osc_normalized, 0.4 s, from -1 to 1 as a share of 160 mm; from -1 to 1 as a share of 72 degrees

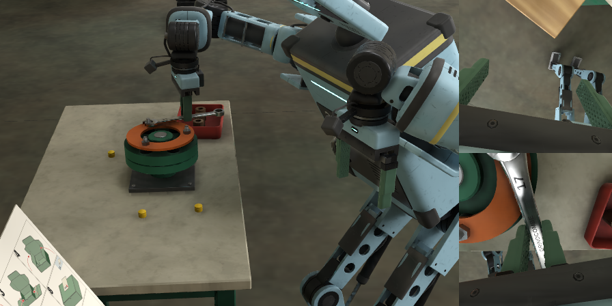R 407 -302 131, 0 -4 -100, -15 -99 4, 17. L 361 389 251, 0 0 -100, 0 -100 0, 110. Base. Camera 992 1224 817, -38 -82 -44, -90 43 -2

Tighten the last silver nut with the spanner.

[0.010, 0.043, 0.006, 0.004, 0.002, -0.057, 1.00, -0.005, -0.023, 0.010, 0.003, -0.001, 0.000, -1.00, 0.000, 0.000, 0.000]
